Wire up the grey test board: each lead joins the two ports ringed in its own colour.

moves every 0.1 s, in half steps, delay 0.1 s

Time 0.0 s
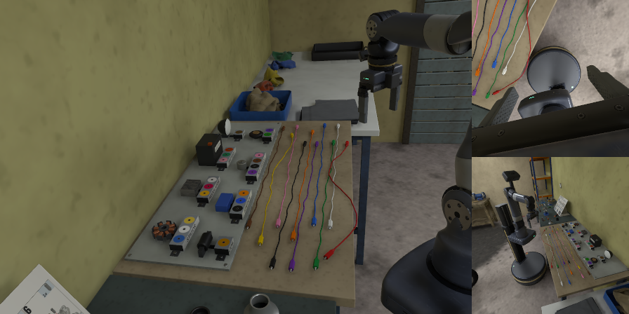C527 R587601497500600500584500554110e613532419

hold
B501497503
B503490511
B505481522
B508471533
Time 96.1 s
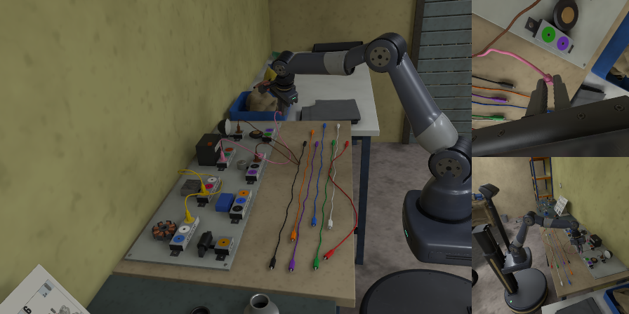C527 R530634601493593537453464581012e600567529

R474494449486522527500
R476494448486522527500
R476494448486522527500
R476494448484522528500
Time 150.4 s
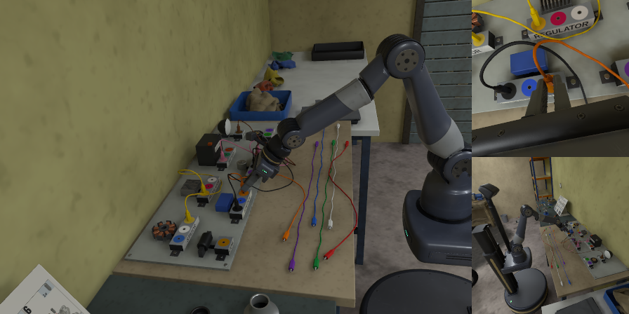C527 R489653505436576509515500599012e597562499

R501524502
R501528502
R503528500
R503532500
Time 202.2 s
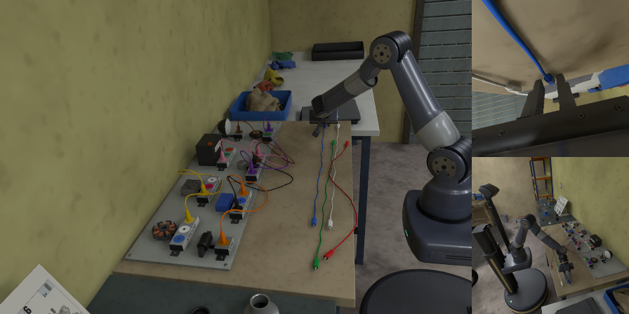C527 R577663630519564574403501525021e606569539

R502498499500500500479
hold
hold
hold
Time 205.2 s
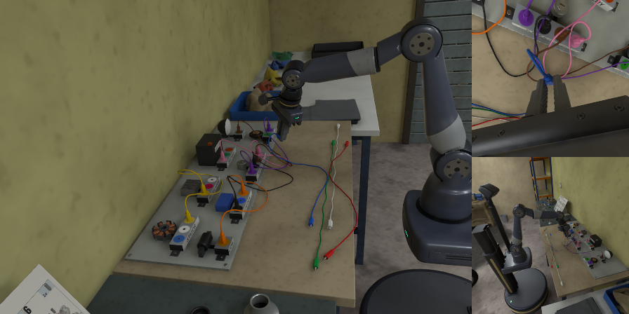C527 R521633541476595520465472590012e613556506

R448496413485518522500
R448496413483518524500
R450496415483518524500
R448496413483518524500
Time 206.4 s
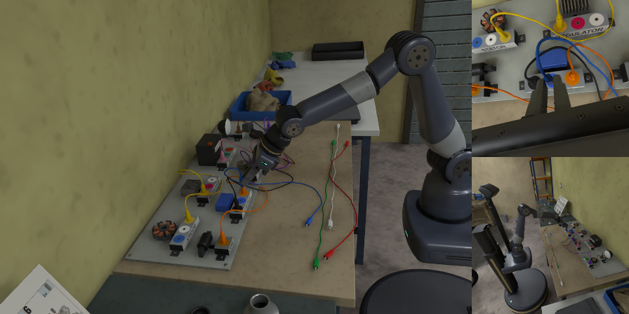C527 R488645495438578508512499599012e600561495

R498518504
hold
hold
R501498502
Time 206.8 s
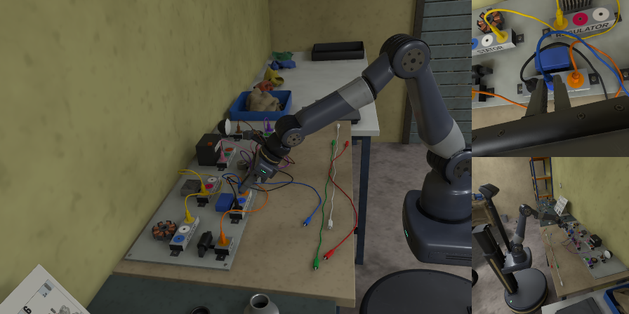C527 R488648495437577508512500599012e598562495

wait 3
R502498503
hold
hold
R501498502
hold
R498504501498502501500
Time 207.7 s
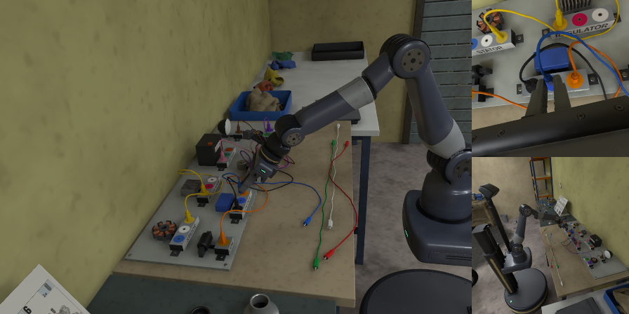C527 R488648495437577508512500599012e598562495

R497514500497502502500
R496518501
R498516501
R498512501
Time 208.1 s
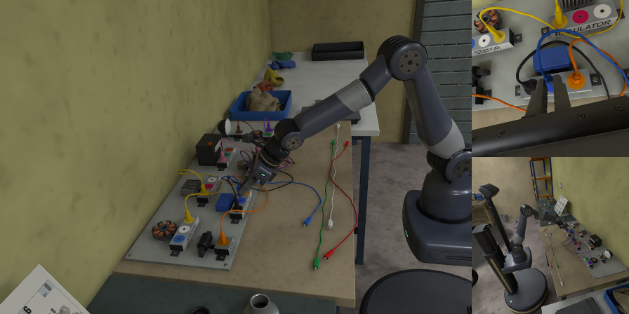C527 R487651495436577507513501599012e596563495

R501510502
R501508502
R501508502
R500510500
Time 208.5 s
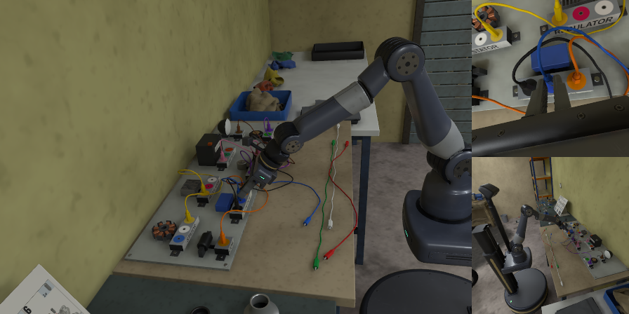C527 R486653495436576507513501599012e595563495

R500516500
R501522502
R503526500
R506532501
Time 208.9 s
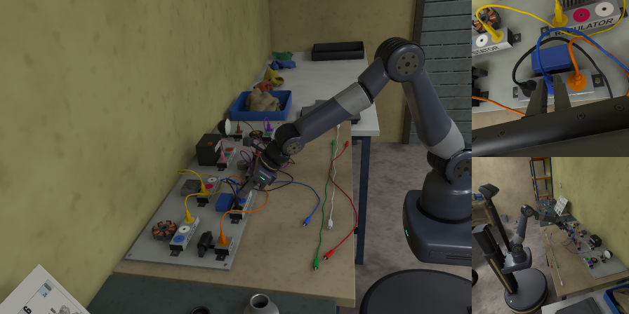C527 R486653495434575508513501599012e595564495

R506536501
R503530500
hold
hold
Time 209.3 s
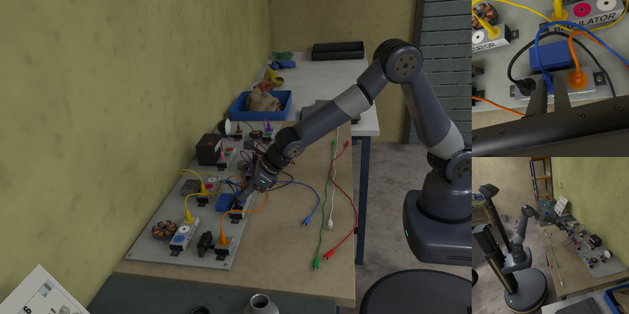C527 R486656495434575507513501599012e594564495

hold
hold
hold
hold
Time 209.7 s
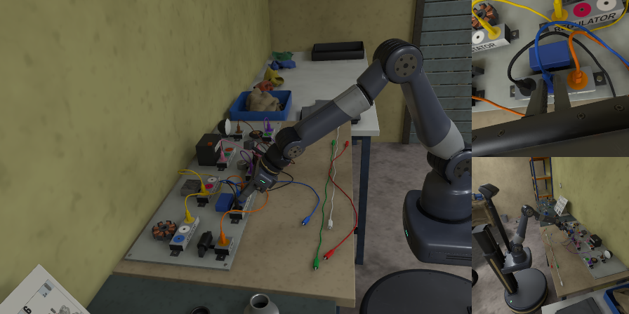C527 R486656495434575507513501599012e594564495

hold
hold
hold
R504524502
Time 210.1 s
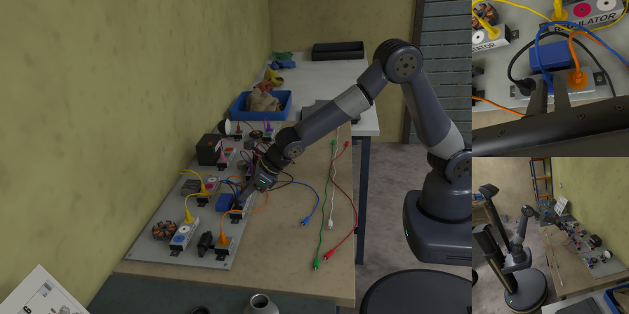C527 R486656495434575507513501599012e594564495

R504528502
hold
hold
R504528502
R504532502
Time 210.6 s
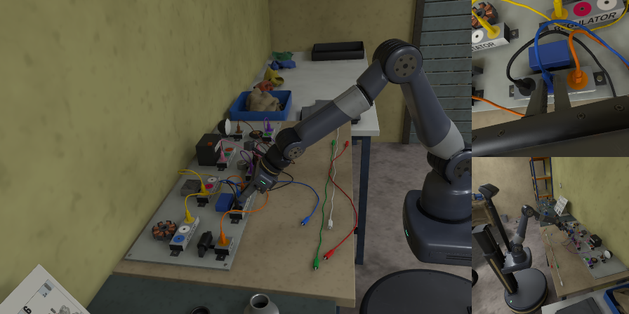C527 R486656495434575508513501599012e594564495

R504534502
hold
hold
R504522502
R504510502
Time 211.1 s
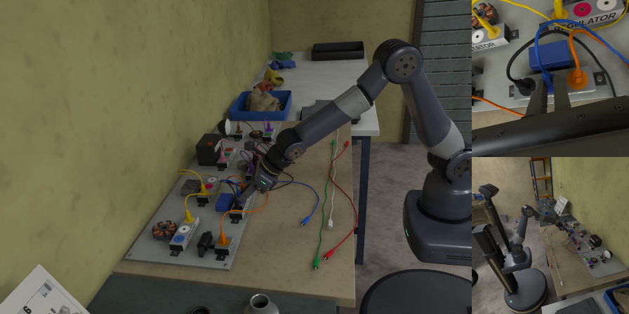C527 R486656495434574508513501599012e594564495

R504498502
R504484502
R503472500
R503464500
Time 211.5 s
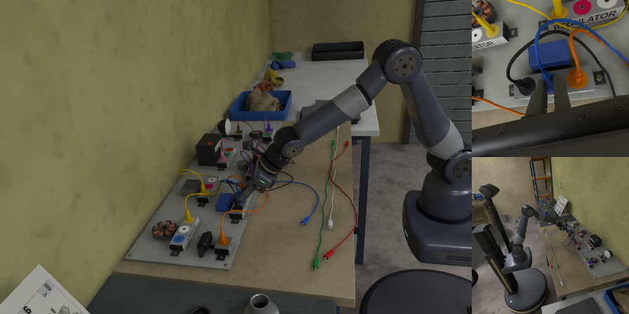C527 R486655495437577507513501599012e595564495

R504480502
hold
hold
hold
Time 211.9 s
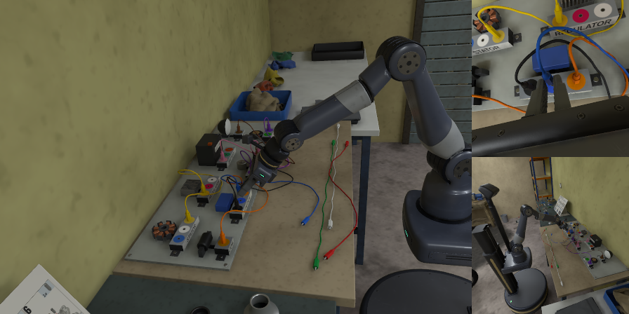C527 R487651495436577507513501599012e596563495

hold
R496504501
R490510500
R488508497
R489500493
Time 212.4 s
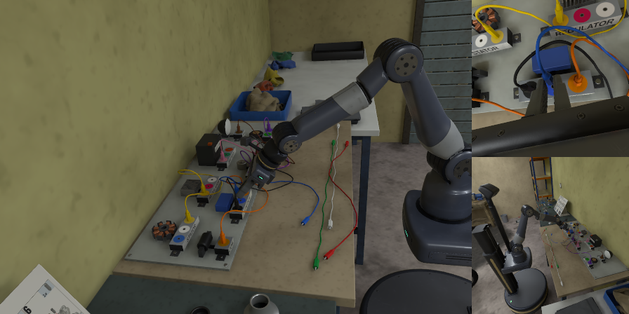C527 R484653495436577507513501599012e594564495

R503498488
R514498486
R524498491
R526500500498498501500
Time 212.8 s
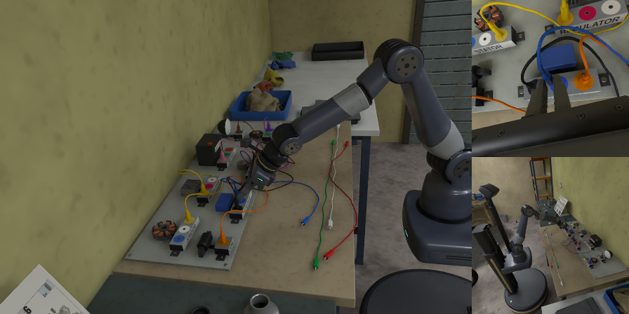C527 R486653492436577508513501599012e595564494

R521498514
R513498523500500500500
R502498524
R492498522
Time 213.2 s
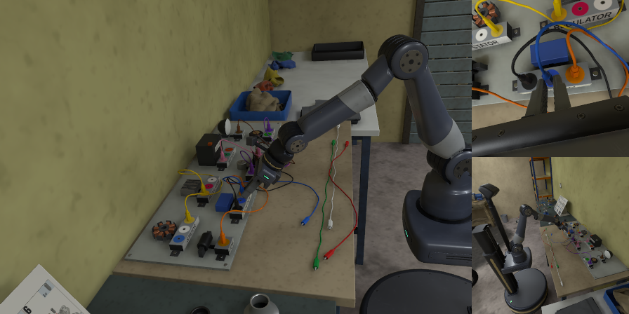C527 R489653496436577507512502599012e597562496

R483500514
R479500506
R482498494
R492498486501498502500
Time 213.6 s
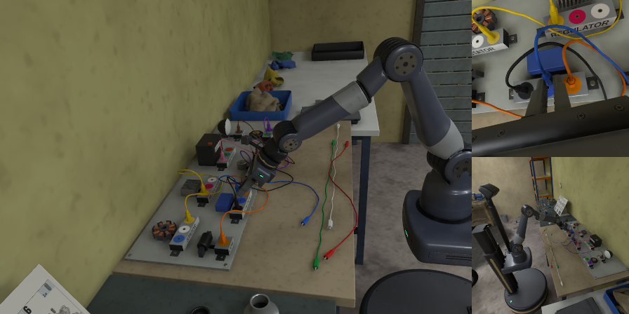C527 R485653497436577507512502599012e594564496

R506496488
R518496493
R515496496
hold
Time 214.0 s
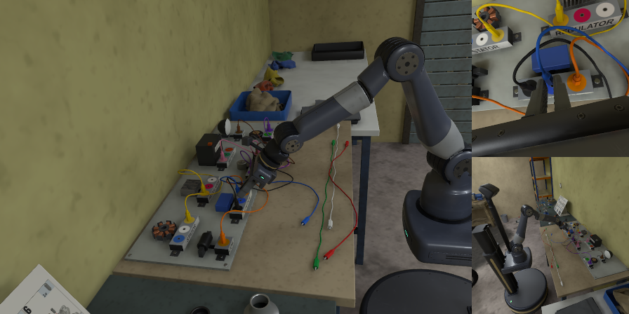C527 R487652495436576507512501599012e596563495

hold
hold
R503500500499498498500
R504502502
R501504502
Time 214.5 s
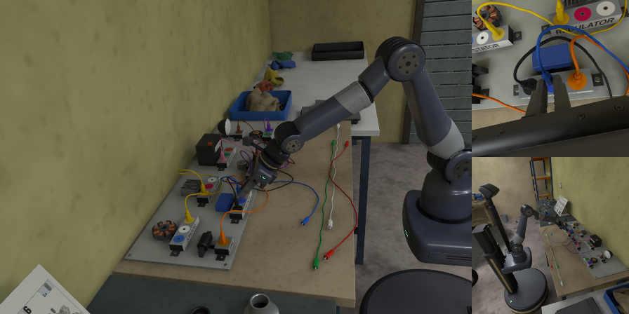C527 R487653495436577506511501599012e596563495

R498508501
R498510501
R501512502
R504514502
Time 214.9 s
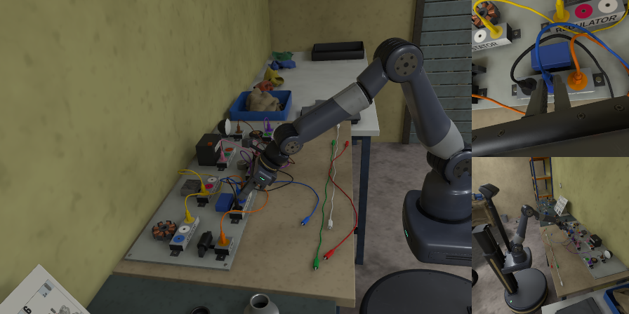C527 R486655495436577506511501599012e594564495

R504514502
R504518502
R506522501
R506520501
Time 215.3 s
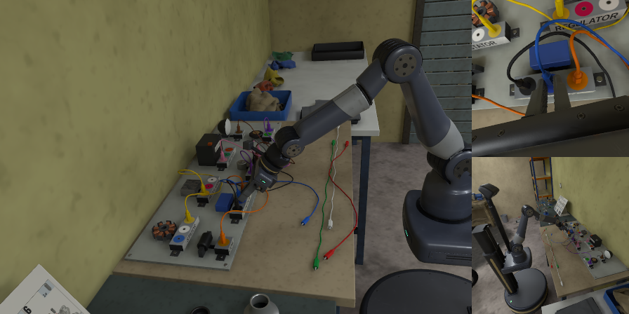C527 R486656495435576506511502599012e594564495

hold
hold
R506524501
R506528501
hold
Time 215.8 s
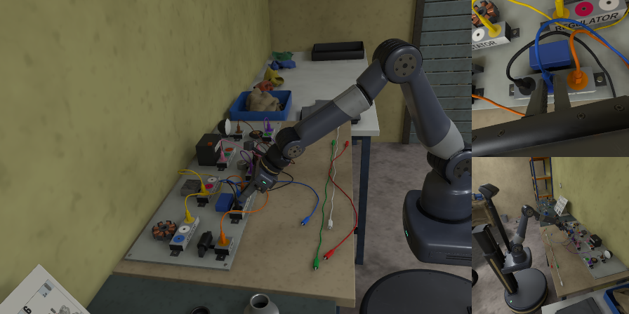C527 R486656495434575506510501599012e594564495

hold
hold
R506518501
R506508501
R506496501
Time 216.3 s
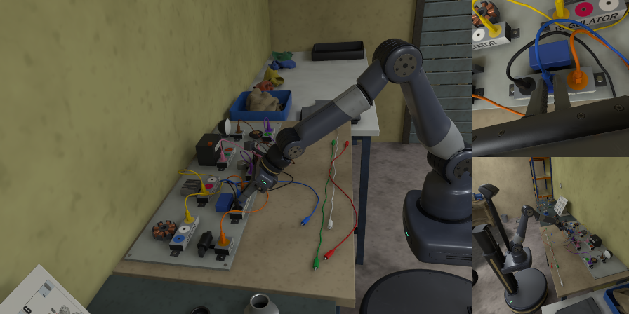C527 R486656495434575506510501599012e594564495

R506482501
R504472502
R503466500
R503482500
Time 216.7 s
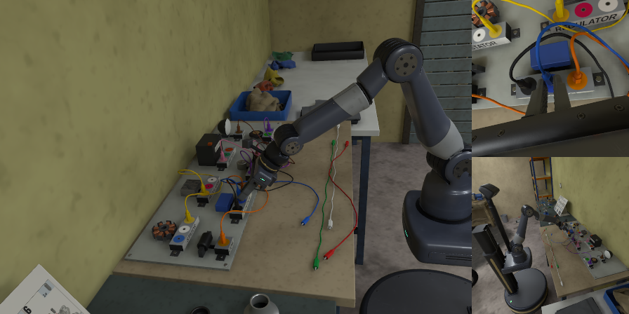C527 R487654495436577506511501599012e595564495

hold
hold
R495504504
R490508503
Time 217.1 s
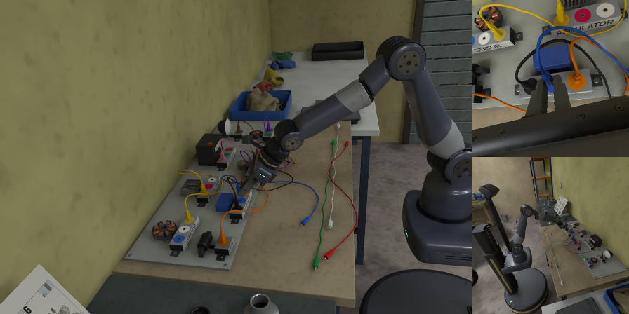C527 R486652495436577506511501599012e596563496

R487508500
R489500493
R502498486
R515498483500498500500
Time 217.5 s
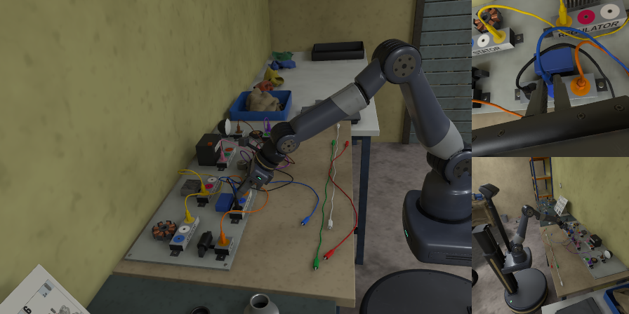C527 R484653494436577506511501599012e594564495

R524498491
R525498503
R521498514
R513500523
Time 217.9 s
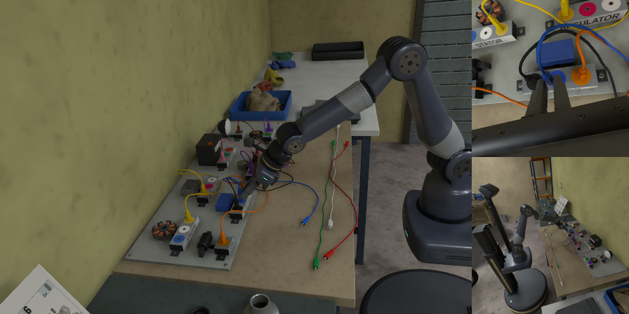C527 R489653493436577505510501600012e597562495

R502500524
R490498523
R483498517
R479498506
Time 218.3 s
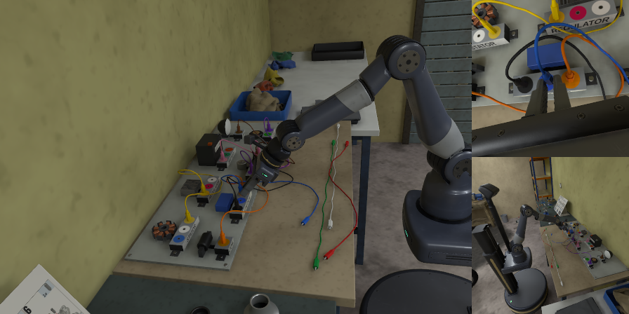C527 R487653498436577505510501600012e596563497

R484498493501498502500
R492498483
R506496485
R517496492
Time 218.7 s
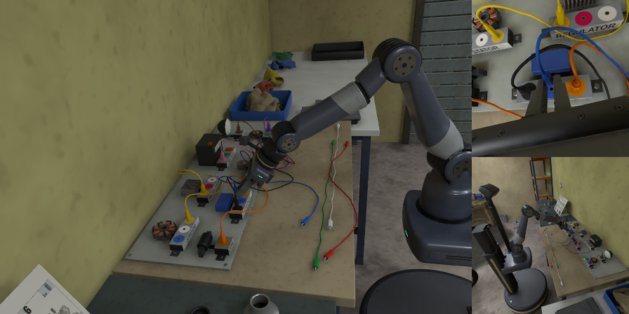C527 R485653495436577505509501600012e595564496

R514496499
hold
hold
R503502500
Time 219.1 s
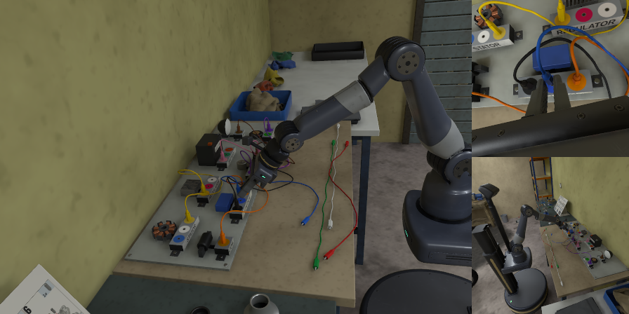C527 R487652495436577505509501600012e596563496

R503504500500498500500
R503506500
R501508502
R501510502
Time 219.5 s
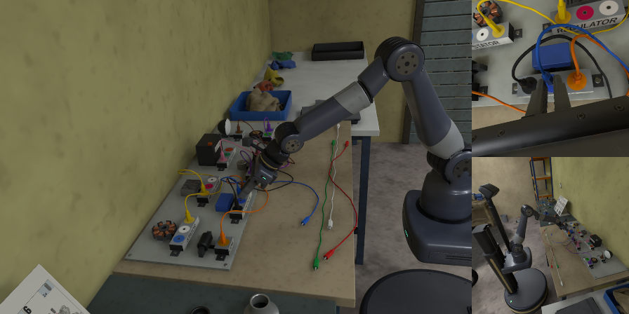C527 R487654495436577505508501600012e595564496

R501512502
R501512502
R501514502
R503518500499500498500
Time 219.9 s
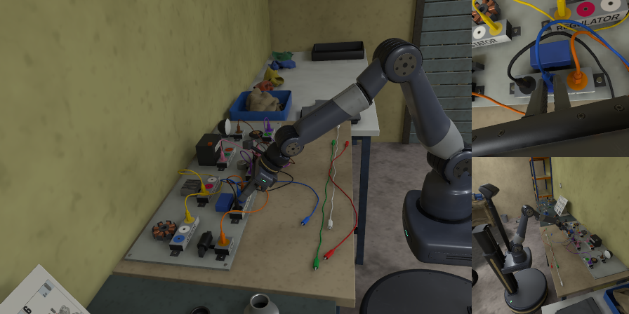C527 R486656495435576504508501600012e594564496

R504522502
hold
hold
R504526502
R504530502
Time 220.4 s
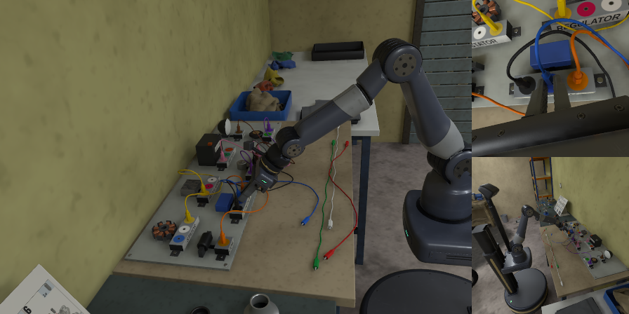C527 R486656495434575504508501600012e594564496

hold
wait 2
R504534502
R504538502
R504540502
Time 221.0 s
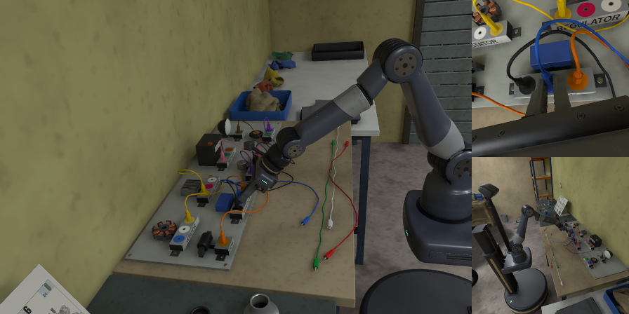C527 R486656495434575504508501600012e594564496

hold
hold
R504528502
R504516502
